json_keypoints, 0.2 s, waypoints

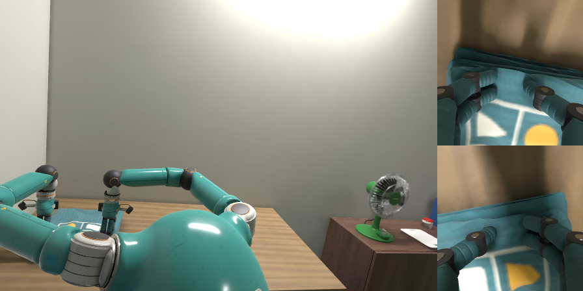R 495 63 63, 0 0 -100, -86 52 0, 29, tips 0 -24 145, 12 23 146, -12 22 146. L 594 268 63, 0 0 -100, 96 -27 0, 29, tips 0 24 145, 12 -22 146, -12 -22 146. Base. Camera -525 395 669, 77 -61 -18, -60 -79 14
{"right": {"points": [495.3, 62.5, 182.9, 516.5, 49.9, 62.9, 474.3, 75.4, 62.9], "thumb": [0.0, -24.0, 145.3], "index": [11.5, 22.5, 146.5], "middle": [-11.5, 22.2, 146.3]}, "left": {"points": [594.2, 268.5, 183.2, 617.7, 261.7, 63.2, 570.2, 275.0, 63.3], "thumb": [0.0, 24.0, 145.3], "index": [11.5, -22.3, 146.2], "middle": [-11.5, -22.5, 146.3]}, "base": [0.0, 0.0, 0.000]}

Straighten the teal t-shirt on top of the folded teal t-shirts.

{"right": {"points": [496.9, 62.4, 175.6, 518.6, 48.9, 55.4, 473.3, 76.4, 55.8], "thumb": [0.0, -24.8, 146.3], "index": [11.5, 24.6, 147.1], "middle": [-11.5, 25.3, 148.1]}, "left": {"points": [594.5, 268.3, 175.9, 618.9, 261.3, 55.8, 569.3, 275.2, 56.0], "thumb": [0.0, 24.3, 145.4], "index": [11.5, -24.6, 148.2], "middle": [-11.5, -24.3, 147.1]}, "base": [-0.2, 0.6, -0.001]}
